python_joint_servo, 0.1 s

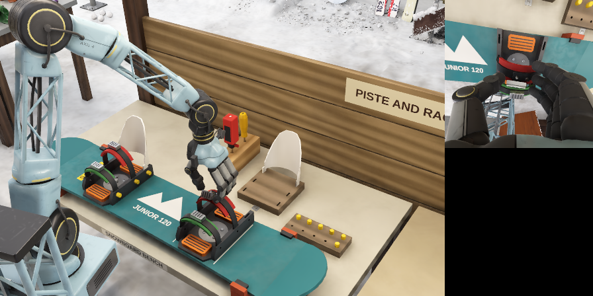R joints -4 15 -41 127 11 40 56, 465 -276 218, 0 -6 -100, -19 -98 6, 55, tips 0 -40 175, 30 34 178, 0 37 178, -30 34 177. Torso joints 544. Base. Camera -652 -810 1239, 75 33 -58, 36 -93 -6
arm.servo_j([-0.065, 0.267, -0.712, 2.214, 0.197, 0.701, 0.985])
arm.gripper.move(0.055)
arm.move_thumb(0.000, -0.040, 0.175)
arm.move_index(0.030, 0.034, 0.178)
arm.move_middle(0.000, 0.037, 0.178)
arm.move_ring(-0.030, 0.034, 0.177)
torso.move(0.544)
base.move(0.000, 0.000, 0.000)

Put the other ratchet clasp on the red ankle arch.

arm.gripper.move(0.054)
arm.move_thumb(0.000, -0.039, 0.176)
arm.move_index(0.030, 0.036, 0.178)
arm.move_ring(-0.030, 0.036, 0.177)
base.move(0.000, 0.000, -0.001)
